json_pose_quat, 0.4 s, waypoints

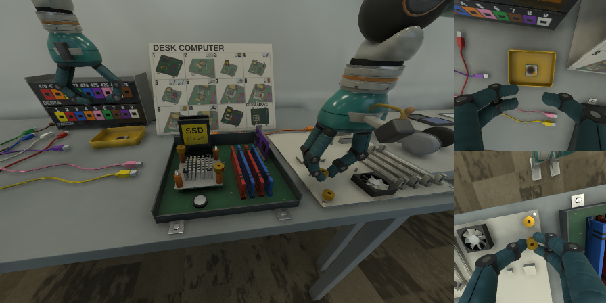R 391 -231 48, 1 -1 -100, 14 99 0, 7, tips 0 -12 145, 12 12 146, -12 12 147. L 647 263 126, 9 1 -100, 6 -100 -1, 33, tips 0 26 130, 12 -24 131, -12 -25 131. Base. Head -8 33. Camera 196 -13 236, 83 -12 -54, -14 -99 0
{"right": {"position": [0.391, -0.231, 0.048], "rotation": [0.004, 0.072, 0.997, -0.003], "gripper": 0.007, "thumb": [0.000, -0.012, 0.145], "index": [0.012, 0.012, 0.146], "middle": [-0.012, 0.012, 0.147]}, "left": {"position": [0.647, 0.263, 0.126], "rotation": [0.005, -0.999, -0.031, -0.045], "gripper": 0.033, "thumb": [0.000, 0.026, 0.130], "index": [0.012, -0.024, 0.131], "middle": [-0.012, -0.025, 0.131]}, "base": [0.000, 0.000, 0.000], "head": [-0.141, 0.575]}

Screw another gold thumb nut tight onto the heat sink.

{"right": {"position": [0.405, -0.201, 0.101], "rotation": [0.004, -0.011, 1.000, -0.002], "gripper": 0.000, "thumb": [0.000, 0.003, 0.137], "index": [0.012, 0.001, 0.141], "middle": [-0.012, -0.003, 0.141]}, "left": {"rotation": [0.006, -0.999, -0.032, -0.044], "middle": [-0.012, -0.024, 0.131]}}
